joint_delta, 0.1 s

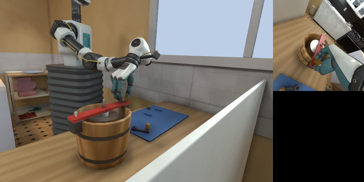R joints 53 12 50 -31 -109 94, 547 -445 200, 0 0 -100, -38 -92 0, 20, tips 15 28 124, 24 63 125, 6 63 126, -10 43 56, -22 42 51. Torso joints 421. Base. Camera 763 -989 366, -28 93 -23, 95 30 4

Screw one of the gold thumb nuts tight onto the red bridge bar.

R411515669530559288502t499498500i500502500m500502500r500499500l500500500 B500500500
